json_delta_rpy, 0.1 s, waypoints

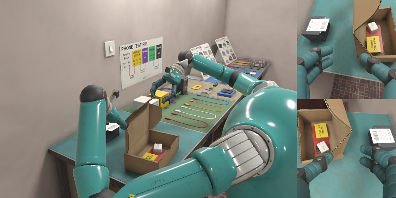R 524 -165 224, 22 67 -70, 97 -8 22, 45, tips 0 -31 146, 12 30 147, -12 30 146. L 518 154 226, 28 -67 -69, -96 -14 -25, 45, tips 0 31 145, 12 -30 146, -12 -31 146. Base. Camera -36 772 630, 52 -78 -35, -84 -55 -1

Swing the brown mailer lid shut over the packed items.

{"right": {"position": {"x": 11.7, "y": -0.4, "z": -10.9}, "rotation": {"roll": 0.5, "pitch": -7.7, "yaw": 20.2}, "grip": 0.36, "thumb": {"thumb_x": 0.0, "thumb_y": -0.1, "thumb_z": 0.0}, "index": {"index_x": 0.0, "index_y": 0.8, "index_z": 0.7}, "middle": {"middle_x": 0.0, "middle_y": 0.1, "middle_z": -0.2}}, "left": {"position": {"x": 14.1, "y": 1.5, "z": -20.5}, "rotation": {"roll": 0.3, "pitch": -8.1, "yaw": -19.6}, "grip": 0.35, "thumb": {"thumb_x": 0.0, "thumb_y": -0.3, "thumb_z": -0.2}, "index": {"index_x": 0.0, "index_y": -0.1, "index_z": -0.1}, "middle": {"middle_x": 0.0, "middle_y": 0.1, "middle_z": 0.1}}, "base": {"forward": 0.6, "left": 0.0, "turn_left": 0.0}}
